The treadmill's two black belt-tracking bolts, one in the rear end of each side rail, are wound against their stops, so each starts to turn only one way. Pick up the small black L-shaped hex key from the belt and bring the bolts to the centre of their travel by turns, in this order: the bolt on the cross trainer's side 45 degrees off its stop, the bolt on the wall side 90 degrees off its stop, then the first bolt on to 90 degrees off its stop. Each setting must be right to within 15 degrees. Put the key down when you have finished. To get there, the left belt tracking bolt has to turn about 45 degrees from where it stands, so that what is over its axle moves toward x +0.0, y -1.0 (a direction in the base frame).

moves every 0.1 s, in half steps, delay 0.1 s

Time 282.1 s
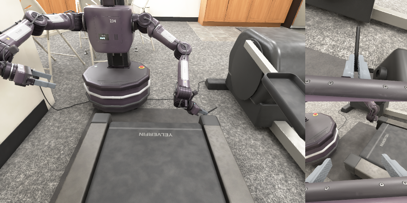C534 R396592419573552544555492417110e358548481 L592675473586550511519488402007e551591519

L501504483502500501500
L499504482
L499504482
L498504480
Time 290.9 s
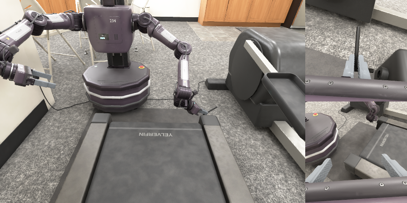C534 R396592419573552544555492417110e357548481 L592675474586550511519489402007e551591518

hold
L502502488
L501502480
L499502482
L498504483
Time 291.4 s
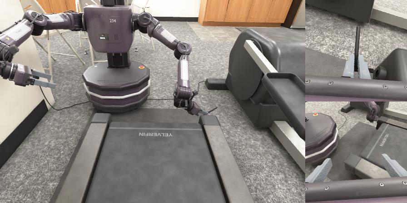C534 R396592419573552544555492417110e358548481 L592675473586550510518489402007e551591518

L498504483
L497504482
L494504482
hold
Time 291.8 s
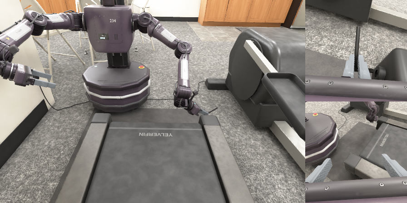C534 R396592419573552544555492417110e358548481 L593675472586550508516488402007e552590519

L491504483
L488506483
L488504483
hold
L491504483
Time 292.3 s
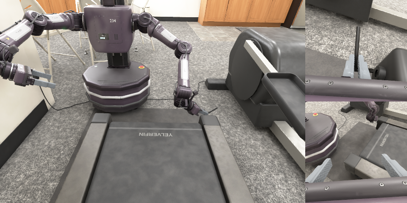C534 R396592419573552544555492417110e358548481 L592676473586550508517487402007e552590518

L491506483
L492504484504498498500
L492502484507502498500
L492502481509504495500
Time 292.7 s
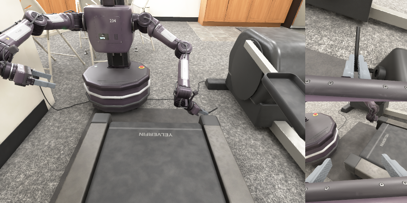C534 R396592419573552544555492417110e357548481 L593676472586550508516487402007e552590519

L492502481509506492500
L492504481510508500500
L495506483511508509500
L498504483509506502500
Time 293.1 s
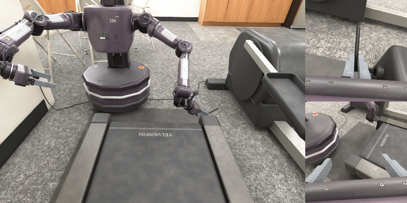C534 R396592419573552544555492417110e358548481 L593675471587550504509492401007e553589519

L498500483509506492500
L497500485509504495500
L496504486508504503500
L497504485508504503500
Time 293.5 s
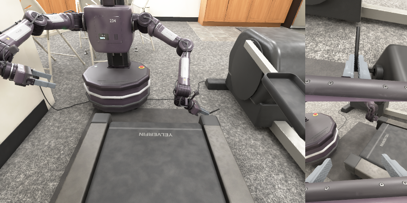C534 R396592419573552544555492417110e358548481 L594674471587549500503495400007e554587520

L497502488507502498500
hold
hold
L496504492
L495504496
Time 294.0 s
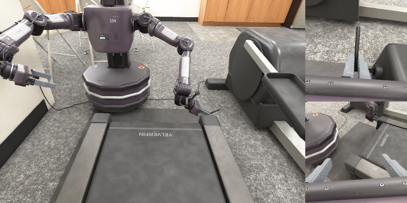C534 R396592419573552544555492417110e358548481 L594674470587550499500498400007e555585520

L495504503
L495504509
L497504513498494499500
L500504516494488501500
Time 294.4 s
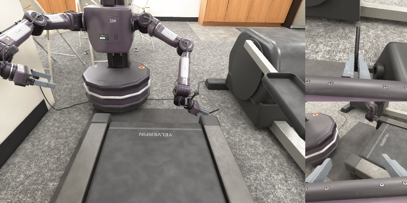C534 R396592419573552544555492417110e357548481 L593675471587549501502498400007e554586520

L500506516490484500500
L496506515490482500500
L496506512491482498500
R495504493 L496504505493486499500
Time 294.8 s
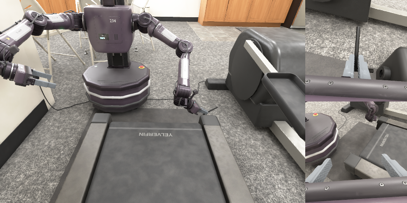C534 R397592419573552544555492417110e358548481 L592675475586550508514491401007e553589520

L497504495
L500502487
L500502490
hold
